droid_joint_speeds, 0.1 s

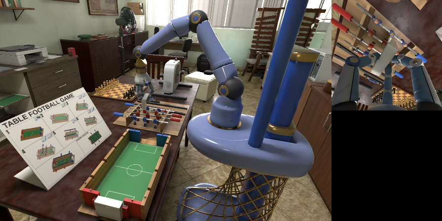R joints 35 34 32 97 -25 58 1, 518 -104 191, -5 -6 -100, 99 12 -6, 24, tips 0 -26 146, 13 11 143, -12 11 143. Torso joints 538. Base. Camera 131 840 620, 23 -86 -45, -96 -27 3

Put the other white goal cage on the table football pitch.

[-0.31, -0.23, -0.22, 0.29, 0.30, -0.12, 1.25, 0.94, 0.000, 0.000, 0.000, 0.000, 0.000, 0.000, 0.000, 0.000, 0.000, 0.000, 0.000, 0.000, 0.00]
